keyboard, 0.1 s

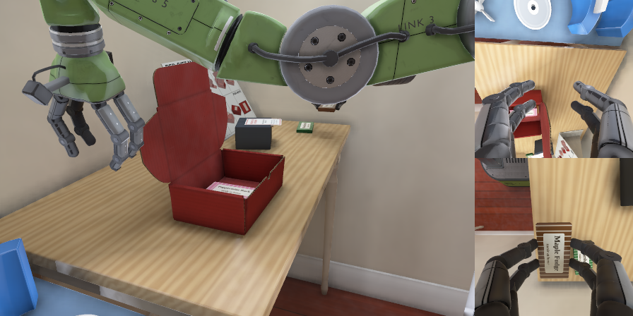R 296 245 1140, 0 100 0, -93 0 37, 46, tips 19 -30 146, 18 32 146, -18 31 146, -18 -31 146. L -210 163 494, -8 97 24, -92 -16 35, 60, tips 18 38 147, 18 -38 147, -18 -38 147, -18 38 147. Base. Camera 357, -1 35 94, 100 3 0

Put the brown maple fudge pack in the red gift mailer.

R> a20 r2 s11 q9 x15
